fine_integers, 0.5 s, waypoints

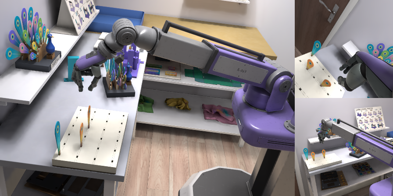R 752 297 169, 4 -4 -100, 98 20 3, 15, tips 15 32 122, 24 63 123, 6 62 123, -8 32 78, -18 32 70. Base. Camera 535 1206 698, 1 -86 -51, -99 -7 11
75229,29732,16944,19542,23939,-51,1525,1475,3236,12196,2417,6274,12289,576,6248,12273,-849,3155,7837,-1806,3245,7013,0,0,0

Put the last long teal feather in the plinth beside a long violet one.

79883,45337,15030,22356,24656,3948,1549,1484,3176,12196,2418,6328,12329,574,6254,12271,-849,3143,7789,-1762,3276,7012,10,-11,0
